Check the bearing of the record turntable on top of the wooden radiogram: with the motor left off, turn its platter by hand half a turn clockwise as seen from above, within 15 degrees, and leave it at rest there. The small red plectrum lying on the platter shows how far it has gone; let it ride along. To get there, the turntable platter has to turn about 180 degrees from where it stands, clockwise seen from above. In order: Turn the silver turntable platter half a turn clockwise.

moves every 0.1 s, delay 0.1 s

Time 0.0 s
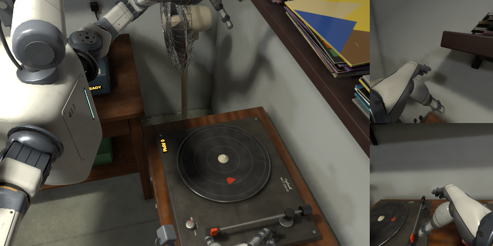C549 R526660315523568570596472496096t515488623i521606624m504606625r487607622l472604602e433608266 L536609450577561480455529416096t515512623i521394624m504394625r487393622l472396602e459625487

hold
Lt507496501i500497499m500499500
Lt537474501i501491496m500491499r500496499
Lt558443487i503475486m500478495r499487495l497496497
Lt550418467i505470479m500461483r497472485l494491493
Lt509413453i505473478m500465479r496470480l490484486
Lt485439464i503484485r496479484l491484485
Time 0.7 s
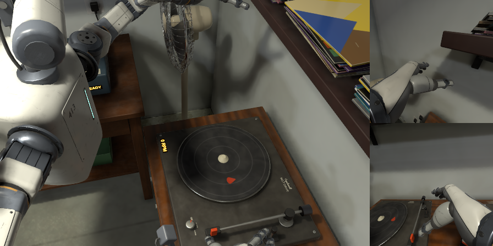C549 R526660315523568570596472496096t515488623i521606624m504606625r487607622l472604602e433608266 L536609450577561480455529416074t575459611i524373613m504369620r486378616l469393601e459625487

Lt480469481i501495494m501492492l494492492
Lt489491495i499500500m500499499r499498498
Lt495506506i493526520m500521515r500511509l499501501
Lt493521512i490559528m499575519r502550521l502524513
Lt483535511i493580520m501601484r506590499l511563507
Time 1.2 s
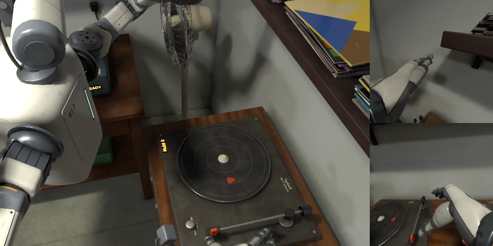C549 R526660315523568570596472496096t515488623i521606624m504606625r487607622l472604602e433608266 L536609450577561480455529416026t558400578i524365607m504353608r483360603l461382591e459625487

Lt471543501i497561506m503578454r507585459l515575477
Lt472537493m502533455r505548450l511550456
Lt481524495i500510498r502512468l507516466
Lt492510498i500504499m500501494l503501487
Lt497502498r500500495l501500495
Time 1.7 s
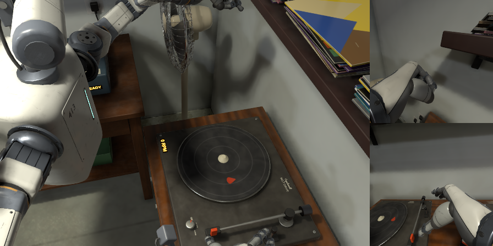C549 R526660315523568570596472496096t515488623i521606624m504606625r487607622l472604602e433608266 L536609450577561480455529416000t525452583i516445626m506456576r490460571l477461565e459625487

L501505499501501500500t498501498i501505498
L503513497503502501500t498501498i501504499
L506525493505502502500
L508537490507504502500i500501500
L509545487509505502500
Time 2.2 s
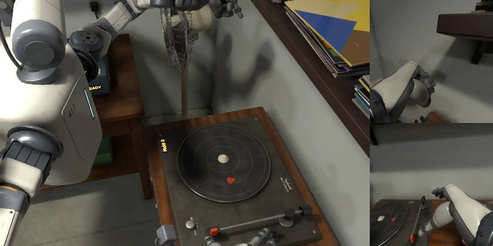C549 R526660315523568570596472496096t515488623i521606624m504606625r487607622l472604602e433608266 L537615448575563481453532418000t521455581i517451625m506456574r490460567l478461560e457626487

L508549486510506503500
L506550485510506503500
L505551486511506503500
L503550486511506503500
L502551485510506503500
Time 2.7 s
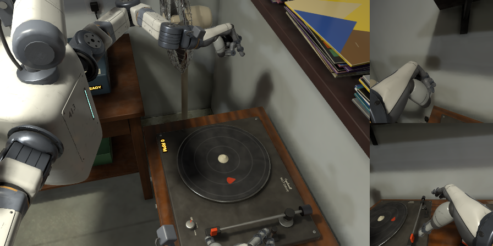C549 R526660315523568570596472496096t515488623i521606624m504606625r487607622l472604602e433608266 L541642441570570486442544431000t521456580i517452625m506457574r490460567l478461560e456632487

L501551485510505503500
L499551485510506503500e507520492
L497551485511506503500
L495550486511506502500
L494550486510506503500
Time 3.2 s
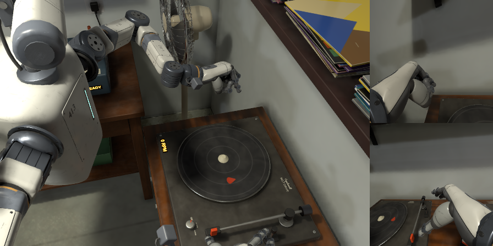C549 R526660315523568570596472496096t515488623i521606624m504606625r487607622l472604602e433608266 L541670433565576493433552447000t521456580i517452625m506457574r490460567l478461560e460643483

L493548486509506503500
L493542487508505502500
L494533490507503502500e503514491
L496521494504502501500
L498510497502501501500
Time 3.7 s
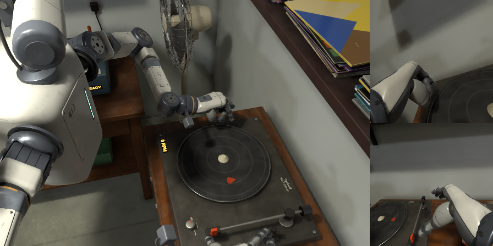C549 R526660315523568570596472496096t515488623i521606624m504606625r487607622l472604602e434608266 L537694426561579500426557463000t521456580i517452625m506457574r490460567l478461560e461655477

L499504499
hold
L500500500
hold
L500500500
L501505498500501500500
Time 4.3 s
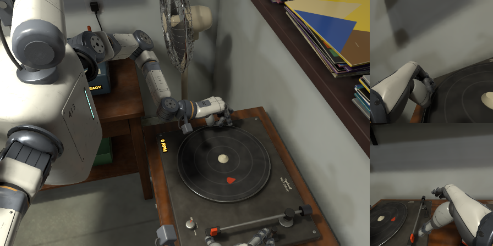C549 R526660315523568570596472496096t515488623i521606624m504606625r487607622l472604602e434608266 L537697425560580501426557465000t521456580i517452625m506457574r490460567l478461560e461656476

L502512494500502500500
L501515493500502500500
L501515495
L502511497500501500500
L505506497500501499500
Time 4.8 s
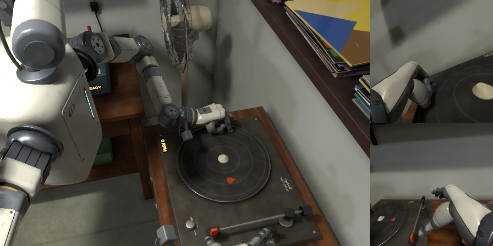C549 R526660315523568570596472496096t515488623i521606624m504606625r487607622l472604602e434608266 L537704422560580499425557467000t521456580i517452625m506457574r490460567l478461560e461659474

L511504496500501499500
L517504493500502500500
L522503489500503500500
L525503484500504500500i500502499
L526504478500506500500e517505484
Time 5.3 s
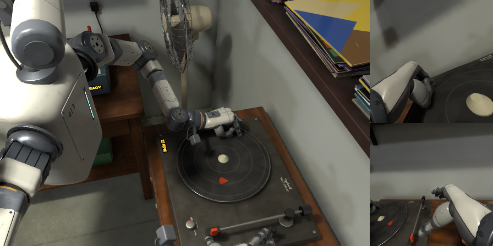C549 R526660315523568570596472496096t515488623i521606624m504606625r487607622l472604602e434608266 L546704418562578497425559470000t521456580i517451625m506457574r490460567l478461560e465662470

L524504473500507500500e518505481
L521504468500507500500i500501500e517507479
L516504464500508500500i500499500e515507478
L510504462500509500500i500501500e513507479
L505504462500509500500i501504499e511506480
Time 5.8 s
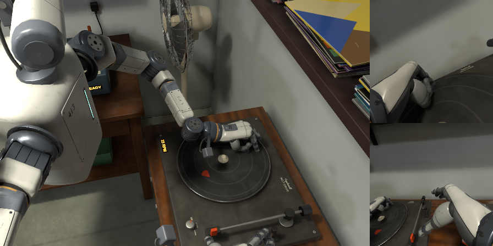C549 R526660315523568570596472496096t515488623i521606624m504606625r487607622l472604602e434608266 L557704401563577488422560480000t521456580i517451625m506457574r490460567l478461560e474665460

L498504460500509501500e509506481
L492504462500509501500e506506484
L486504463500509501500i500503499e503506487
L480504466500509501500i500503499e500506490
L474504470500509501500e498506494
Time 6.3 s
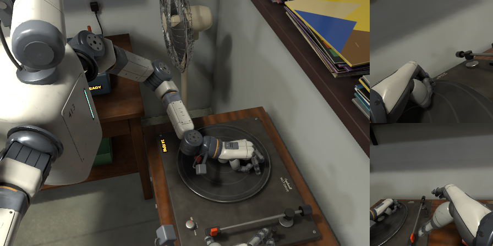C549 R526660315523568570596472496096t515488623i521606624m504606625r487607622l472604602e433608266 L553704380560577478420560493000t521456580i517452625m506457574r490460567l478461560e478668451

L470504474501509501500e496505497
L466504479501508502500i500503499e494505500
L463504485501507502500e492505504
L464504491501507502500i500504499e491504507
L466504496501506502500e490503509
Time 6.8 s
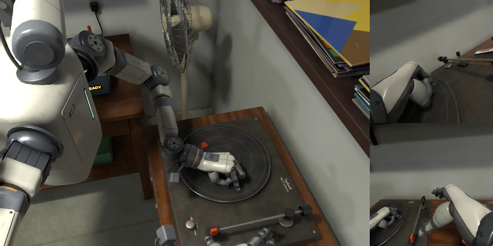C549 R526660315523568570596472496096t515488623i521606624m504606625r487607622l472604602e433608266 L536704368555578470420559506000t521456580i517452625m506457574r490460567l478461560e475671450

L470504501501504502500e490502509
L476505503501503502500e491501508
L483505504e494501507
L490505503
L495505502
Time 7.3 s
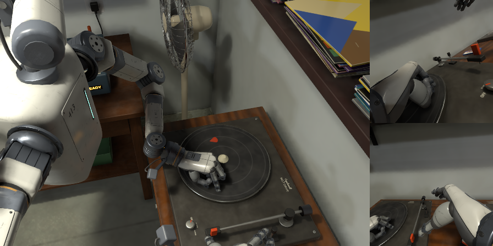C549 R526660315523568570596472496096t515488623i521606624m504606625r487607622l472604602e433608266 L523704368552579467419558511000t521456580i517452625m506457574r490460567l478461560e471671454

hold
hold
hold
L500501501
L500497501500500500500i501505498
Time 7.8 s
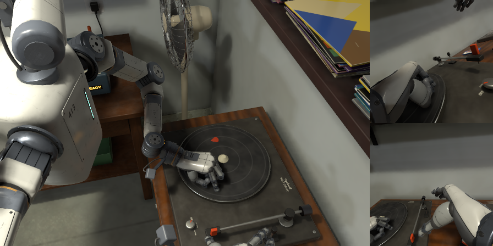C549 R526660315523568570596472496096t515488623i521606624m504606625r487607622l472604602e433608266 L522704368552579467419558511000t521456580i517452625m506457574r490460567l478461560e471672455

L499491500499500498500
L497483501497500496500i500501500
L493472505496500494500i499498501
L487464509495500493500i499497501e496493513
L480462513495500492500i500497501e493492516
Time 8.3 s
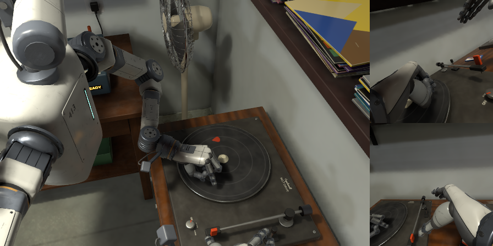C549 R526660315523568570596472496096t515488623i521606624m504606625r487607622l472604602e433608266 L520694369557573463423564508000t521456580i518454624m506457574r490460567l478461560e470671457

L476465515496500492500e489493517
L479474513497500494500e489494514
L484482510497500496500
L491491505
hold
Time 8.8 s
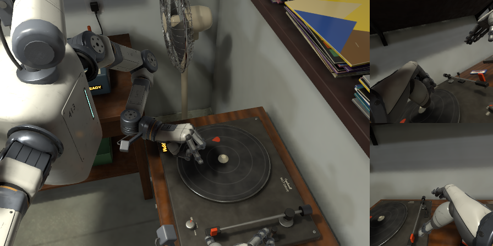C549 R526660315523568570596472496096t515488623i521606624m504606625r487607622l472604602e434608266 L509678376565564458431572503000t521456580i518454624m506457574r490460567l478461560e465667465

L500500500
hold
Li499498501
Lt500500508i498490503m500500504
Lt498508528i498476505m499497520r500502513l501502505
Lt496531542i500457503m498477542r498488541l500499526
Lt495553533i503455498m498445544r497456553l497475546
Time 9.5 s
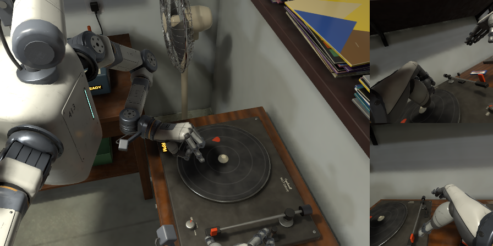C549 R526660315523568570596472496096t515488623i521606624m504606625r487607622l472604602e434608266 L509678376565564459431572503000t521456591i516442627m506457581r490461570l478462561e464667466

Lt496547514i505467495m499448528r497439539l493439537
Lt498526500i502483496m500466508r500451514l494438515
Lt499509497i502493498m500483500r501478500l498464497
Lr500487498l501488495
Lt500503499l501494497
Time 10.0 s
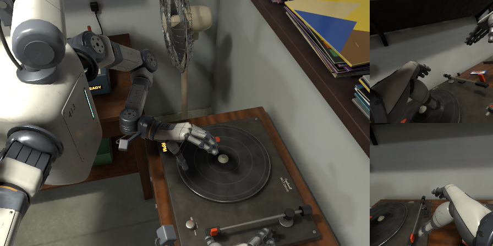C549 R526660315523568570596472496096t515488623i521606624m504606625r487607622l472604602e434608266 L509678376565564459431572503096t515510624i520394624m504399626r488401623l471401605e464667466

Ll500495498
hold
hold
hold
hold
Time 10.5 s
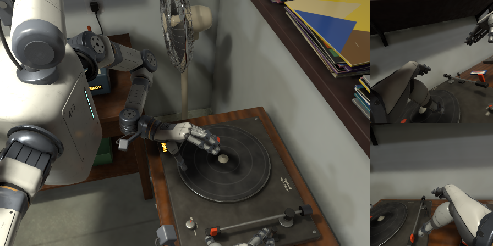C549 R526660315523568570596472496096t515488623i521606624m504606625r487607622l472604602e434608266 L509678376565564459431572503096t515513623i521394624m504394625r487393622l472397603e464667466

hold
hold
hold
hold
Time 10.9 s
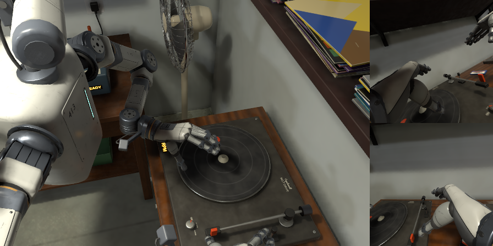C549 R526660315523568570596472496096t515488623i521606624m504606625r487607622l472604602e434608266 L509678376565564459431572503096t515513623i521394624m504394625r487393622l472397603e464667466

hold
hold
hold
hold
hold
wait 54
done
